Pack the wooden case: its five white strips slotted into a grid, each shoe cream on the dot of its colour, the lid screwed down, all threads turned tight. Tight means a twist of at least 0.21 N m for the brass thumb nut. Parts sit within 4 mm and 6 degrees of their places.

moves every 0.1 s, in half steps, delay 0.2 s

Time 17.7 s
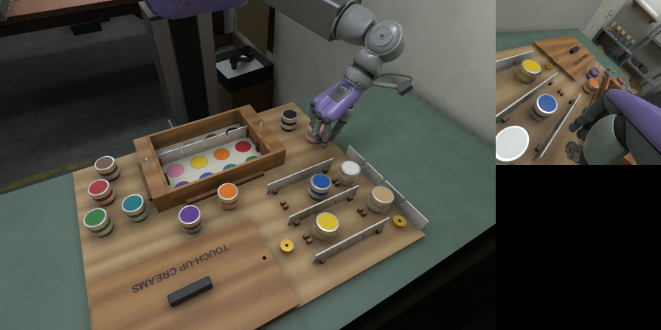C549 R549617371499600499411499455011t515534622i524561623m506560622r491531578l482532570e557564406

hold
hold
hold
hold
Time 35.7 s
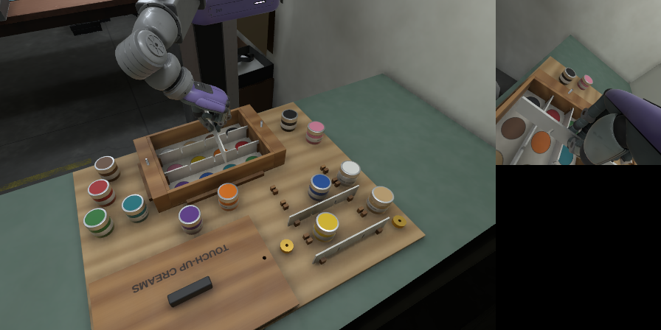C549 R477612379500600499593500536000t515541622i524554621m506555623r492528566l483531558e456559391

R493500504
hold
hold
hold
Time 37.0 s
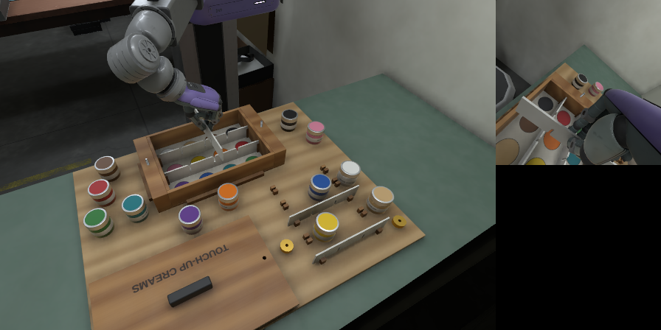C549 R475612380500600500590500543000t515541622i524554621m506555623r492528566l483531558e455559390

R498520502493502497500
R498518502495502497500
R500518500
R500516502
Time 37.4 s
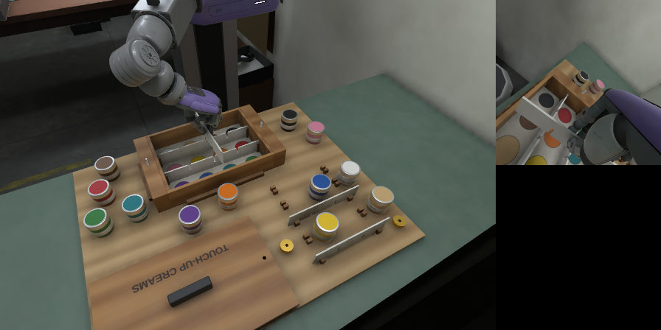C549 R475617380502600496591500542000t515541622i524554621m506555623r492528566l483531558e454563392

R499512504498500500500
R497510505
R498510502500500500500
R500510500504500501500
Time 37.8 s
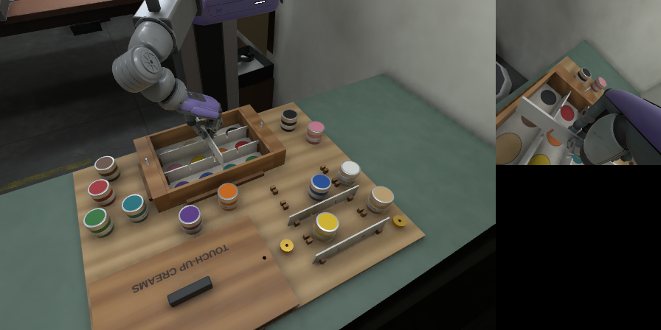C549 R475620381502600495591500541000t515541622i524554621m506555623r492528566l483531558e454566393

R502506500505500503500
R502502498505500503500
R500500498505500503500
R500500498505500503500
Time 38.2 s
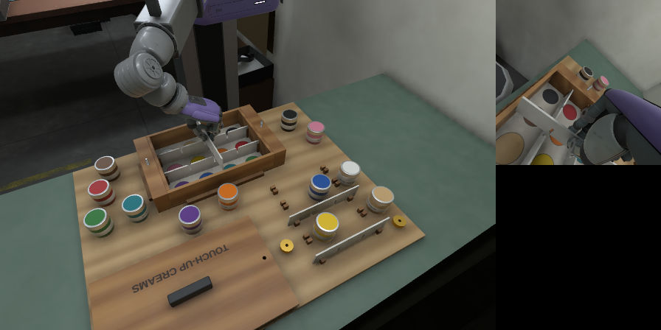C549 R475621381500600498591500541000t515541622i524554621m506555623r492528566l483531558e455567391

hold
R500498502502500500500
R500498502
hold
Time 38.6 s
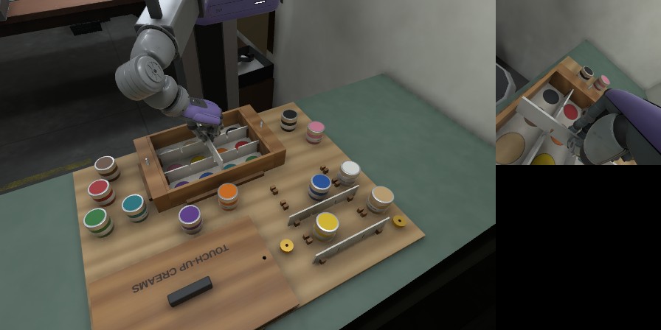C549 R475622380499600501591500542000t515541622i524554621m506555623r492528566l483531558e455567389

R500502500t501510496i499495499m500494497r500501498
R500512502t502516493i498493498m499491496
R500522502t503519491i498491497m499490495r500501498
R500526500t503520491m499490495r500500498l501500500
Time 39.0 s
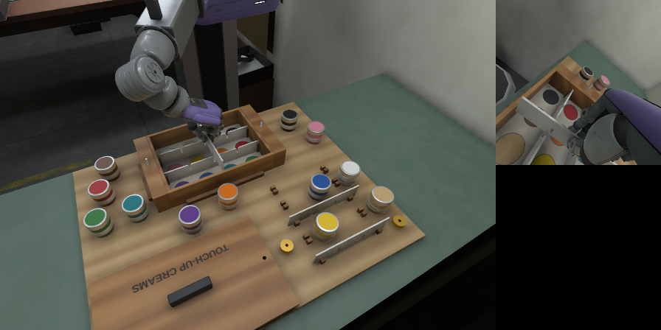C549 R475623380499600501591500542000t515541622i524554621m506555623r492529565l483531558e455568389

R498528500
R498530500r499500498
R500530502
R500524502
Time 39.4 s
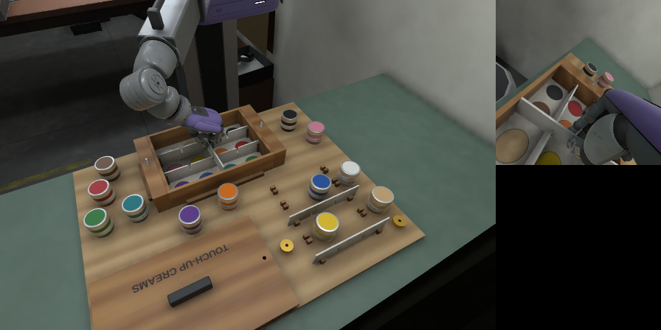C549 R475629380499600501591500541000t514541622i524553621m506554622r492529565l483531557e455574389

R498516500t502515494i498495498m500492496
R498510500t501505498i499498499m500497499r500500499
Rt500499500i500501500m500501500r501500500l501500500
R500504500r501500500l501500500
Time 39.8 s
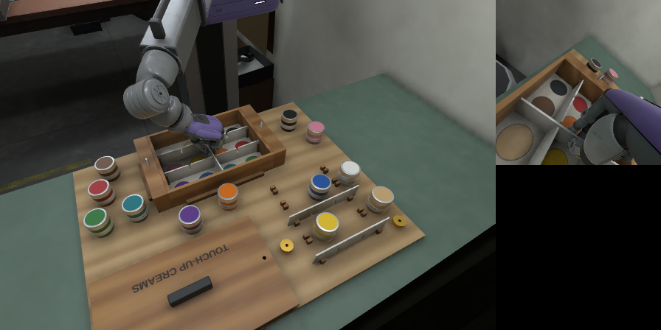C549 R475633380499600501591500542000t514541622i524554621m506554623r492529565l483531557e455577389

Rt500499500m500501500r499500500l500500501
Ri500501501m500501500r499500500l500500501
Rt500497500i500503501m500503500l500500501
Rt500494500i500507502m500506500r500500503l500500502
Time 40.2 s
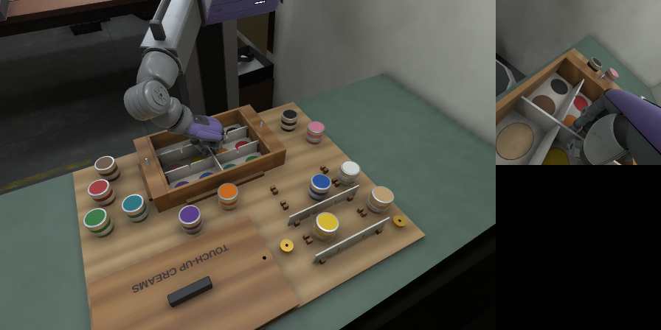C549 R475634380499600501591500542002t514539622i524555621m506556623r492529565l483531557e455577389

Rt501495500r500500505l500499505
Rt501498500i500503501m500503500r499502509l500501508
R500494502m501500500l500501505
R500474502m500499500r499502506l500501503
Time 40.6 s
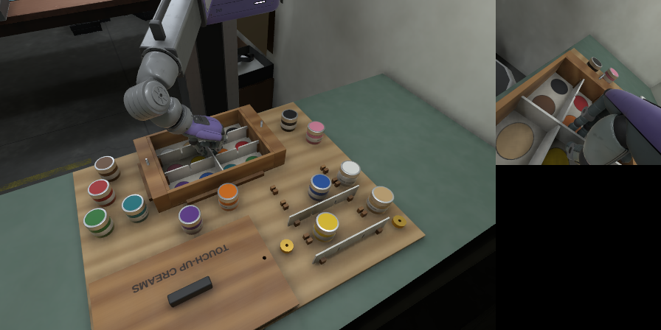C549 R475633380499600501591500542013t515534622i524561623m506562623r492529571l482530562e455577389

R502450500500502500500t500502500i499498500m500498500r500501504l500501506
R516428490500512500500l500501506
R534420480500524498500i500499500
R561444463497542497500
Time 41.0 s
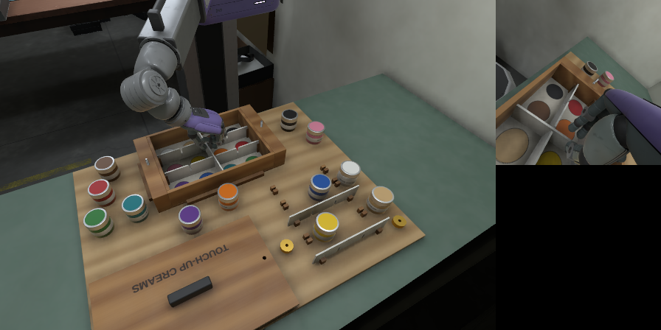C549 R476624379499600501592500538010t515535622i524560622m506560623r491531578l482532569e456569389

R583476448497556495500
R593494442496564493500
R595500441496564493500
R595500441496564493500
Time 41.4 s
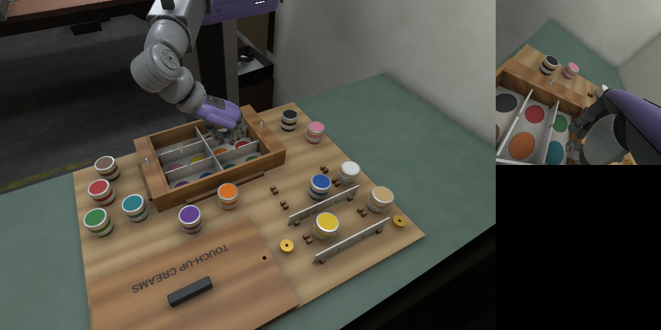C549 R492616369502600499600498501009t515536622i524560622m506560623r491531578l482532570e465563390

R595500441494566493500
R595502441494566493500
R595502441494566493500
R595500441494566493500
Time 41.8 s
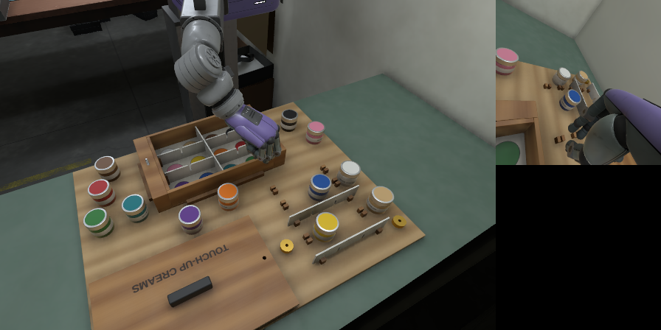C549 R513617356505600496589494455009t515536622i524560622m506560623r491531578l482532570e482565392

R596502443494564493500
R592510444495562495500
R584520448495558495500
R556530467495538495500
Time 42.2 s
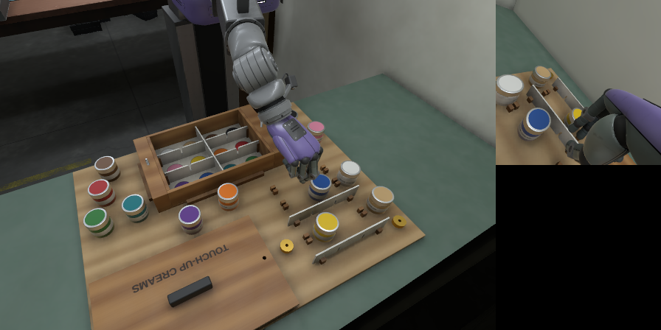C549 R533618343505600492558490419009t515536622i524560622m506560623r491531578l482532570e505567391

R526538486495516497500
R505526497
R500508502498502500500
hold
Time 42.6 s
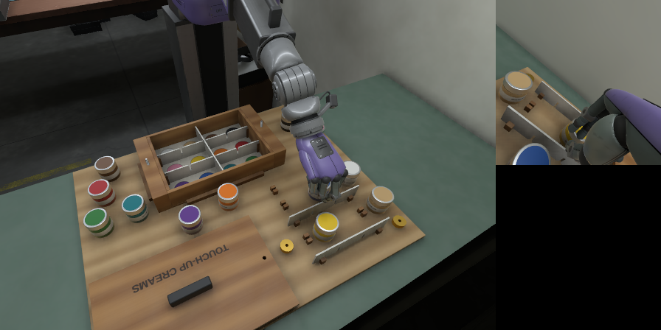C549 R540625338506599489543487411009t515536622i524560622m506560623r491531578l482532570e515573390

hold
hold
hold
R498498500
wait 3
R498514500
R498532500
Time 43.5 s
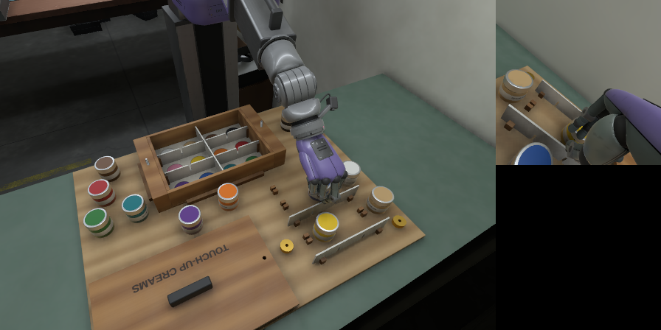C549 R540625338505599488543487411009t515536622i524560622m506560623r491531578l482532570e515573391

R498538500
R497534503t500502500i500498500m500498500
R496518501t500506500i500495499m500495500
R498504500i500495499m500495500
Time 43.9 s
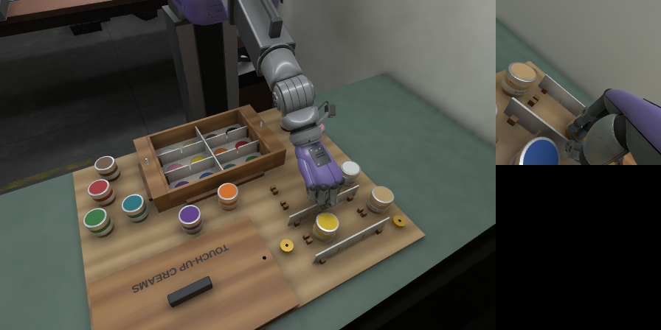C549 R540631338505599488543487411009t515536622i524560622m506560623r491531578l482532570e515580391

Rt500506500i500495499m500495500
R498494502t500502499i499499500m500499500
R498474502t501507496i499497499m500498498r500499498l500500499
R498448500t501510495i499496499m500496497r500499496l501499496
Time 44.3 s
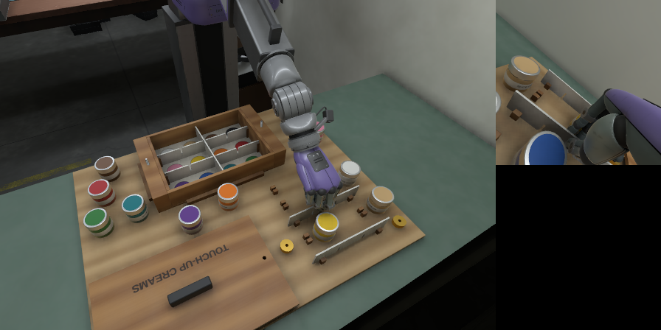C549 R540633338505599488543487411000t515540623i524555621m506555623r491531578l482532570e515580390

R498418500500498500500t501509496
R493404506502494500500r500499496l502499496
R475418524502478502500r500499496l502500496
R453446544501460504500r500499496l501500496
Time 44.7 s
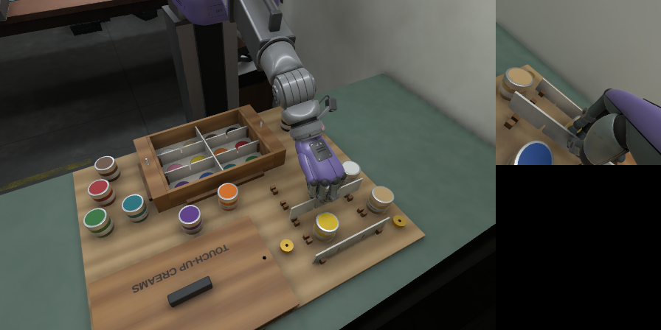C549 R540620338505599488544487411000t515541622i524555621m507555622r492530575l483531566e514567391

R440474553501450504500r500499496l501499496
R437492557503444503500r500499496l500500497
R435500558503442503500r500499496l500500497
R433500558503442503500r500499496
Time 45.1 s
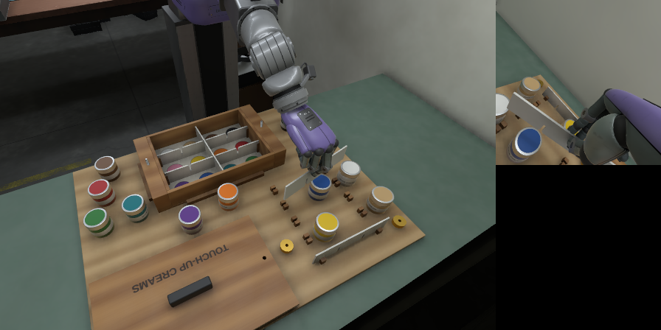C549 R530610347505599491568490428000t515541622i524555621m507555622r492529571l484530561e498560394

R433500558503442505500
R435502558503440505500r500500497
R435502558503442505500
R435502558503442505500
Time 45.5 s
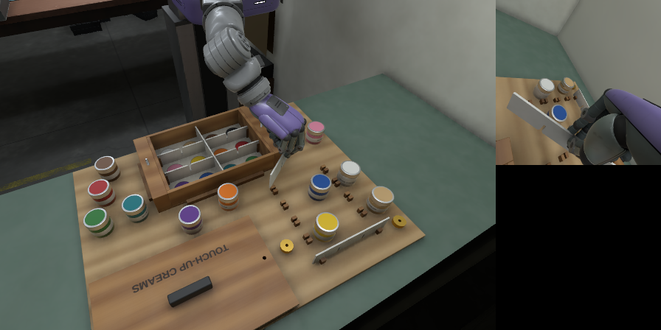C549 R517610360505600494593493463000t515541622i524555621m507555622r492528567l483530558e483559394

R436502560503442505500
R436502560503442505500
R435502558503442505500
R441502555505446505500
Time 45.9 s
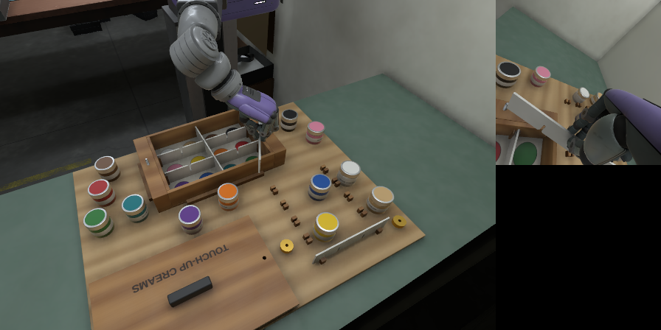C549 R503611373503600497600497505000t515541622i524555621m507555622r492528567l483531558e473559394

R453502544505456505500
R466500532503468505500
R481500517
R493502506502496502500
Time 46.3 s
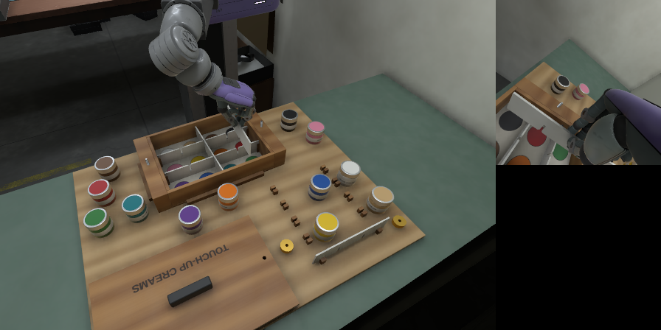C549 R492611383501600499592499539000t515541622i524555621m507555622r492528567l483531558e469558394

hold
hold
hold
hold
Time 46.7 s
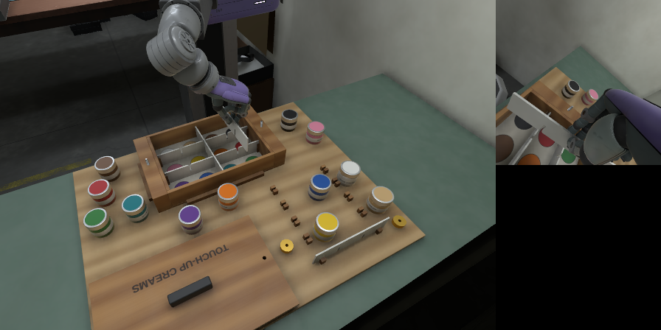C549 R490611384500600500590500543000t515541622i524555621m507555622r492528567l483531558e468558394

R500508500499500496500
R498518500498502492500
R498520502498502490500
R498518502498502492500
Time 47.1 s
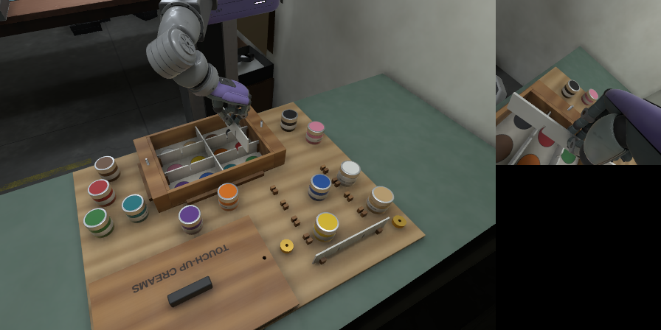C549 R491613384503600500590498543000t515541622i524555621m507555622r492528567l483531558e467561394

R500516500499502494500
R500516500
R499512504500500500500
R497510507
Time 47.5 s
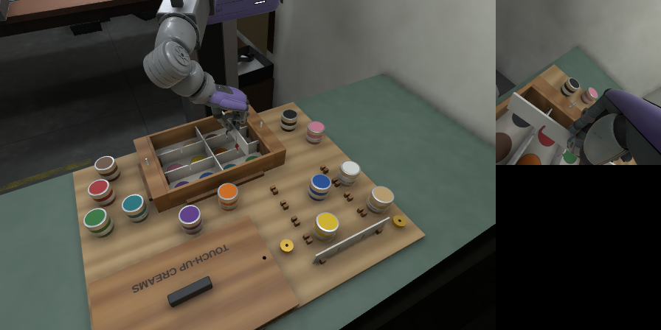C549 R491617384507600499591494542000t515541622i524555621m507555622r492528567l483531558e465565395

R499510504502500502500
R500512500
R500508498504500501500
R500502498507500503500
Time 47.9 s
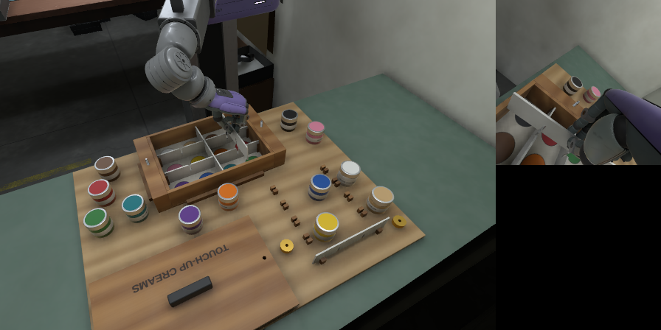C549 R491620385506600500591494542000t515541622i524555621m507555622r492528567l483531558e466567395

R502500498507500503500
R502500498505500503500
hold
hold
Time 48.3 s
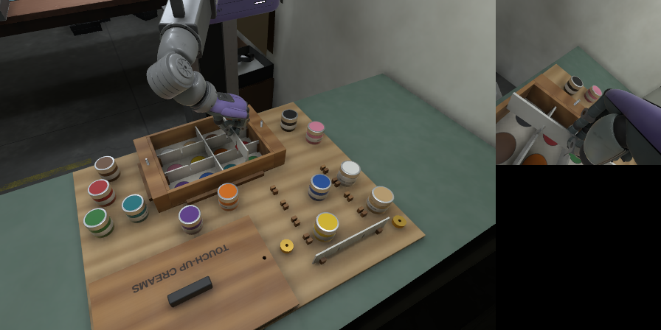C549 R491621384505600505591494541000t515541622i524554621m507555622r492528567l483531558e466568392

hold
R500510502t503513495i499495499m499494498r500501498
R500524502t504519492i498492497m499491496
R500530500r500500497l501500500
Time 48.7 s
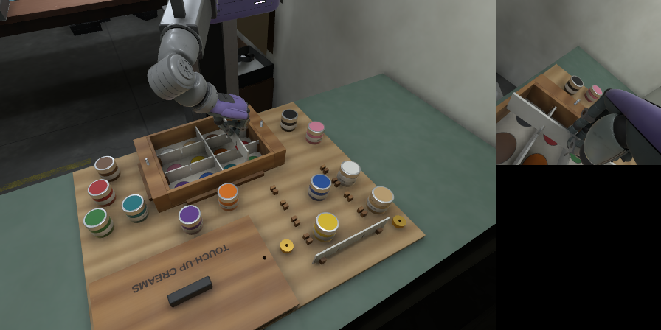C549 R491622384504600505591494541000t515541622i524554621m507555622r492529566l483531558e467569392

R498530500t503519491i498491497m499490495
R498530502r500500497l500501499
R498528500
R498526502
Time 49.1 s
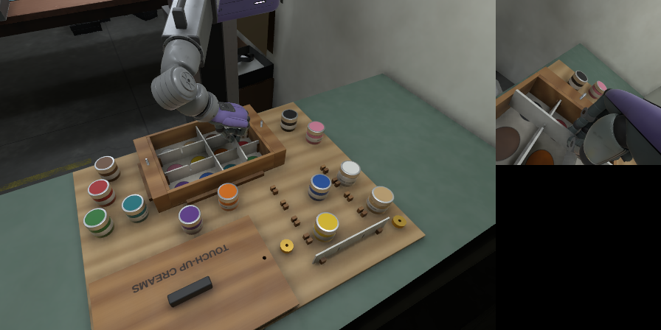C549 R491628384504600505591494541000t515542622i524554621m507554622r492529565l483531557e467574391

R498522502500502500500t502515494i498494498m499493497
R500512502t501505498i499498499m499498499r499500500
Rt500499500i500501500m500501500r500500501
R500504500
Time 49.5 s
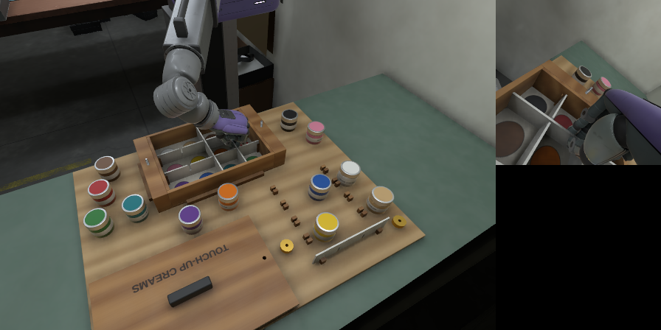C549 R491632384504600505591494541000t515541622i524554621m507554622r492529564l483531556e466578391

Ri500501500m500501500
Rt500499500m500501500
Rt500497500i500503501m500503500
Rt500494500i500507502m500506500r500500503l500499504
R498494500t500495500i500505501m500505500r500499505l500500508
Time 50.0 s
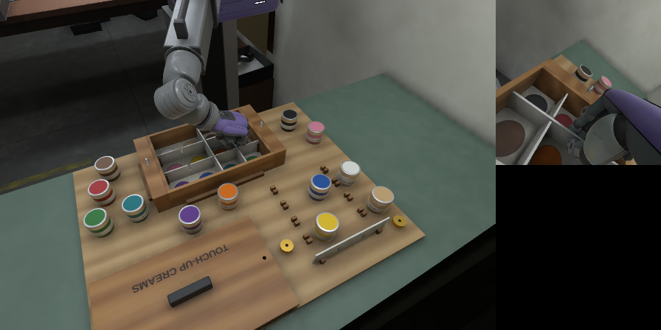C549 R491633384504600505591494541002t515539622i524556621m507556623r492529565l483531557e466578391

R498474502t500498500m499502500r499501509l500500506
R502450500l500501508
R517428484500510500500r499502505
R533422466500524502500r500501503l500500502
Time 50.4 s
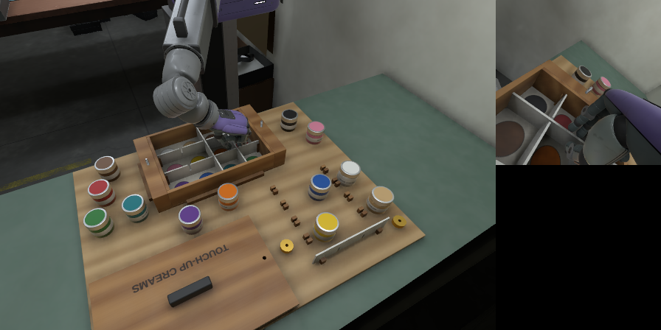C549 R491629384504600505591494540012t515534622i524561622m507561623r492529572l483531563e467573392

R553448445500538502500r500501502l500501502
R570480429498550502500r500501502l500501502
R578496419498554502500l500501504
R578500419498556500500l500501502
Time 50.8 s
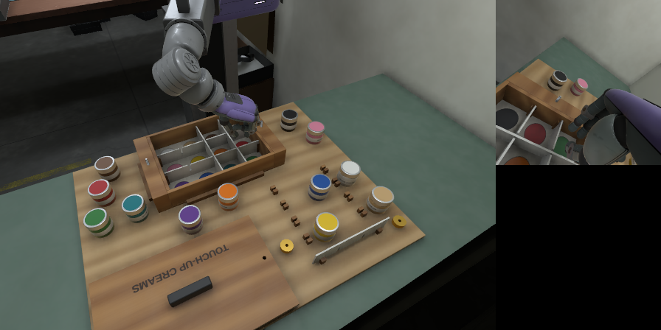C549 R499616375504600504598496520012t515534622i524561622m506561622r492531577l482532567e473564388

R580502418498558500500l500500502
R580500418498556500500
R580500418497556503500
R578502419497556503500
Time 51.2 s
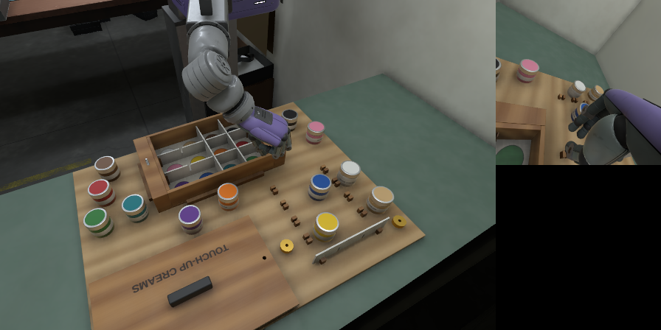C549 R516616357503600503598498479012t515534622i524561622m506561622r491531579l482532570e487564381

R578502419496556501500
R578500419496556501500
R580500418497556503500
R578502419497556503500
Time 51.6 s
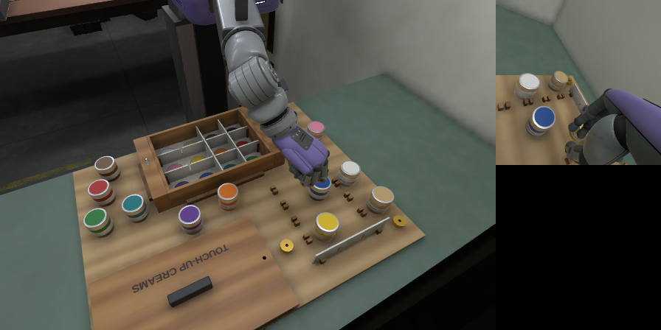C549 R533617339502600502581500442012t515534622i524561622m506561622r491531579l482532570e505564375

R575512423497554503500
R565524434496546501500
R542536458496530501500
R518540481498514500500
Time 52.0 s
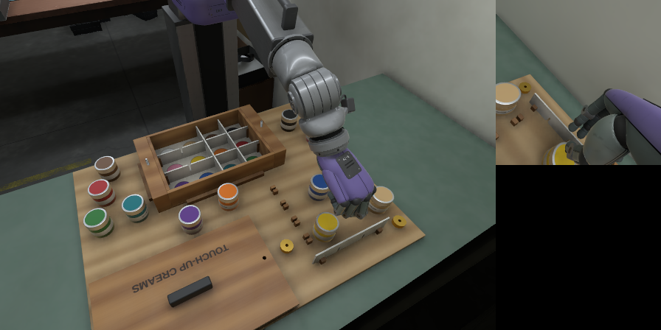C549 R549619322500600501552501415012t515534622i524561622m506561622r491531579l482532570e526566366

R503528495
hold
R498500502
hold
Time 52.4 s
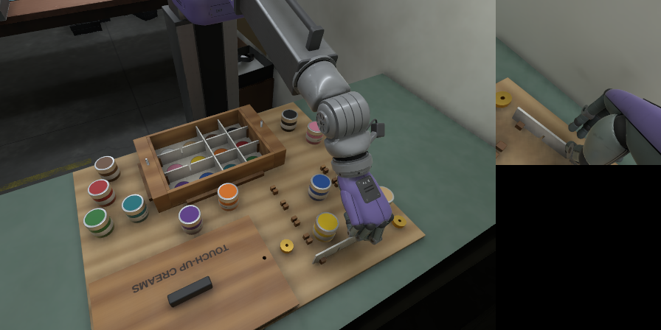C549 R553625317500600500544500410012t515534622i524561622m506561622r491531579l482532570e529571364

hold
R498498500
R498508500
R498524500
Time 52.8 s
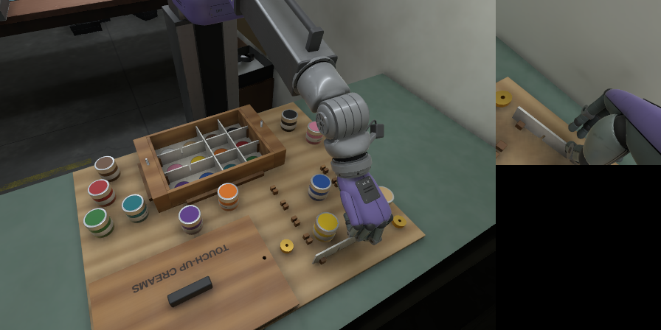C549 R553626317500600500544500410012t515534622i524561622m506561622r491531579l482532570e530571364

R498534500500502500500
R498536500
R498526502t500504500m500497500
Rt500505500i499499500m500496500
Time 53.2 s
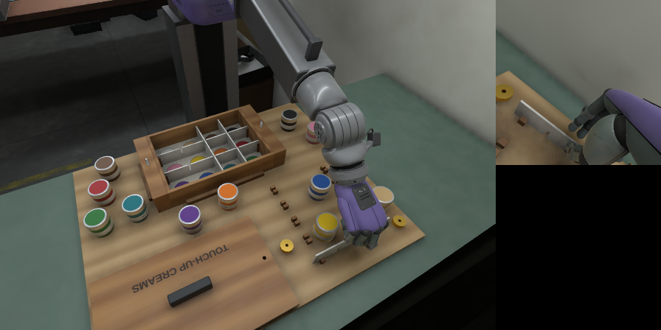C549 R553632317500600500543500410012t515534622i524561622m506561622r491531579l482532570e530577364

Rt500505500m500496500
R498498500t500505500i500498500m500496500
Rt500504500m500496501
Rt500502500i500497500m500496501
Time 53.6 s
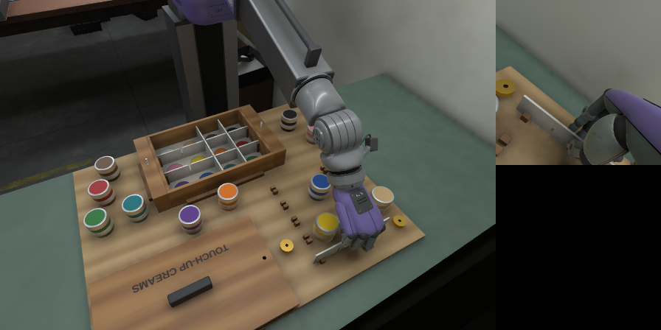C549 R553634317500600500543500410004t515540622i524560622m506557623r491531579l482532570e530579364

Rt500499500i500495499m500501500
Ri500495499
Rt500500499i500495499
Rt500505498i499500500m500496499r500500499
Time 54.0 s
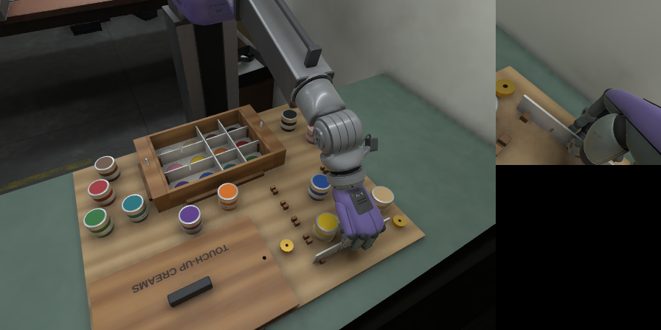C549 R553634317500600500543500410002t515539623i524556621m506556624r491531579l482532570e530579364

Rt501510496i499499499m500493498r500499496l500500498
Rt501511496i499498499l501499496
R498484502m499495498r500499496l502499496
R498462502t501509497i499497499r500499496l502499496
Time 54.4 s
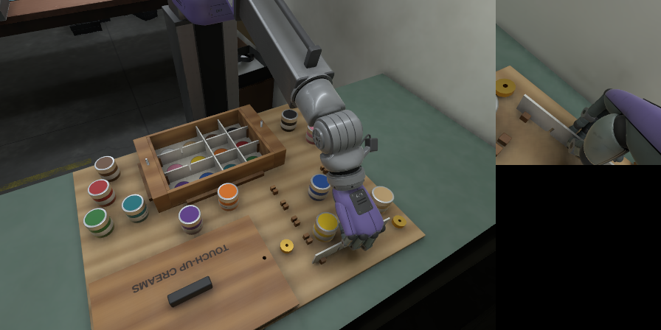C549 R553634317500600500543500410000t515541622i523555621m507555623r492531576l482532568e530579364

R498436500m499494497r500499496l501499496
R498410500r500499496l501499496
R482406512500508500500i500496499r500499496l501500496
R451428530500522500500m500495498r500499496
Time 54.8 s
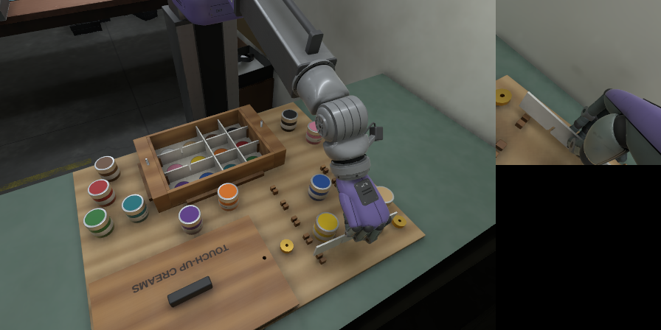C549 R553622317500600500543500410000t515541622i523556621m506554623r492530572l483530563e530568365

R426456544500534500500r500499496l500500498
R411482551500542500500r500499496l500500498
R406496554500546500500
R404500557500546500500
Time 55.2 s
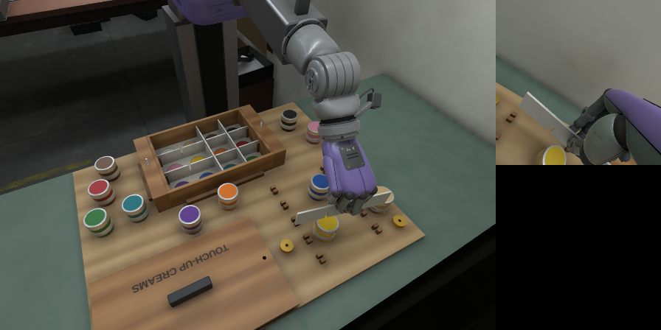C549 R539611326500600500521500402000t515541622i524555621m507554623r492528568l483530559e522559376

R404500557500546502500r500500497l500501500
R404502557500546502500
R404502557500546502500
R404500557500544502500
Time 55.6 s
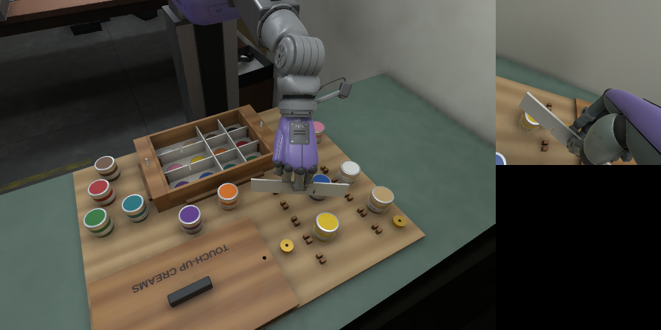C549 R519611338500600500487500401000t515541622i524555621m507554623r492528566l483531558e512559390

R404502557502546502500
R404502555502546502500
R404502557500546502500
R402502557500546502500
